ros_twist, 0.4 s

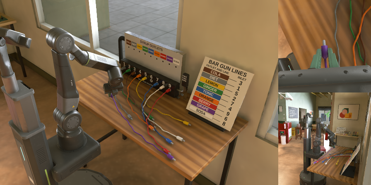R 393 24 87, 21 46 -86, 91 -42 0, 16. Base. Camera -513 -1095 1061, 59 58 -56, 70 -72 0

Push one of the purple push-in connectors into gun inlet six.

twist: {linear: {x: 0.150, y: -0.014, z: 0.006}, angular: {x: -0.01, y: 0.02, z: -0.72}}
gripper: {position: 0.000}
cmd_vel: {linear: {x: 0.000, y: 0.000}, angular: {z: 0.000}}
